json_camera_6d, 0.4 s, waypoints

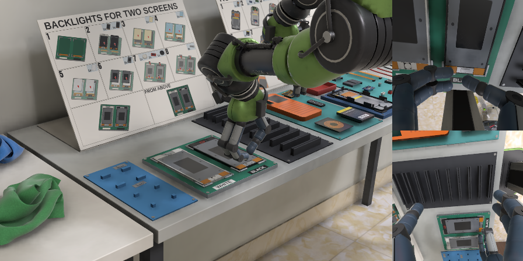R 183 -111 1359, -2 92 39, 68 30 -66, 115, tips 0 -66 146, 12 65 147, -12 65 147. L 102 53 1234, 0 91 42, 73 -29 63, 12, tips 0 15 129, 12 -14 130, -12 -14 130. Base. Camera 1366, 3 -92 -39
{"right": {"position": [0.183, -0.111, 1.359], "rotation": [0.729, -0.253, 0.636, 0.685, 0.301, -0.664], "gripper": 0.115, "thumb": [0.000, -0.066, 0.146], "index": [0.012, 0.065, 0.147], "middle": [-0.012, 0.065, 0.147]}, "left": {"position": [0.102, 0.053, 1.234], "rotation": [-0.688, -0.301, 0.660, 0.726, -0.287, 0.626], "gripper": 0.012, "thumb": [0.000, 0.015, 0.129], "index": [0.012, -0.014, 0.130], "middle": [-0.012, -0.014, 0.130]}, "base": [0.000, 0.000, 0.000]}

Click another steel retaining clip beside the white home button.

{"right": {"position": [0.183, -0.111, 1.359], "rotation": [0.729, -0.254, 0.636, 0.684, 0.302, -0.664], "gripper": 0.115, "thumb": [0.000, -0.067, 0.146], "index": [0.012, 0.066, 0.147], "middle": [-0.012, 0.066, 0.147]}, "left": {"position": [-0.051, 0.067, 1.179], "rotation": [-0.724, -0.289, 0.627, 0.690, -0.335, 0.642], "gripper": 0.012, "thumb": [0.000, 0.014, 0.129], "index": [0.012, -0.014, 0.129], "middle": [-0.012, -0.014, 0.131]}, "base": [0.000, 0.000, 0.000]}
